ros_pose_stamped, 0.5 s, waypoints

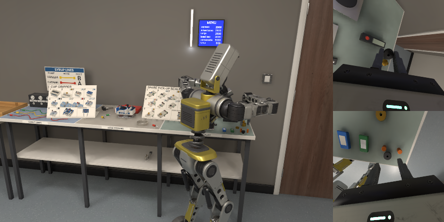R 454 50 941, 1 2 -100, 95 -32 0, 47. L 524 287 1047, 66 9 -75, 68 -51 54, 26. Base. Camera -1035 -1195 1591, 51 81 -29, 85 -53 1
right_pose: {position: {x: 0.4539, y: 0.0497, z: 0.9407}, orientation: {x: -0.813, y: -0.582, z: -0.010, w: 0.007}}
right_gripper: {position: 0.0467}
left_pose: {position: {x: 0.5243, y: 0.2869, z: 1.0471}, orientation: {x: 0.804, y: 0.477, z: 0.329, w: 0.138}}
left_gripper: {position: 0.0257}
base: {forward: 0.0000, left: 0.0000, turn_left: 0.000}

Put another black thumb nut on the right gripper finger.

right_pose: {position: {x: 0.4524, y: 0.0555, z: 0.8835}, orientation: {x: -0.808, y: -0.589, z: -0.001, w: -0.001}}
left_pose: {position: {x: 0.5253, y: 0.2863, z: 1.0472}, orientation: {x: 0.804, y: 0.477, z: 0.329, w: 0.137}}
left_gripper: {position: 0.0003}
base: {forward: -0.0001, left: 0.0001, turn_left: 0.000}
